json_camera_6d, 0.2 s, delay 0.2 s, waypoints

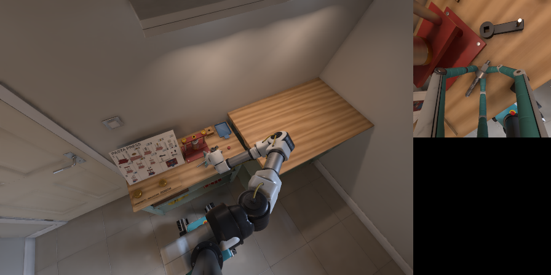R 4 170 1270, -18 19 97, 57 82 -5, 21, tips 0 -20 198, 12 9 197, -12 10 198. Camera 1212, 0 -49 -87
{"arm": {"position": [0.004, 0.170, 1.270], "rotation": [0.802, -0.541, 0.252, 0.570, 0.820, -0.055], "gripper": 0.021, "thumb": [0.000, -0.020, 0.198], "index": [0.012, 0.009, 0.197], "middle": [-0.012, 0.010, 0.198]}}

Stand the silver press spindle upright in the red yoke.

{"arm": {"position": [-0.013, 0.115, 1.207], "rotation": [0.594, -0.761, 0.261, 0.731, 0.646, 0.222], "gripper": 0.007, "thumb": [0.000, 0.000, 0.191], "index": [-0.002, -0.006, 0.190], "middle": [0.004, -0.008, 0.190]}}
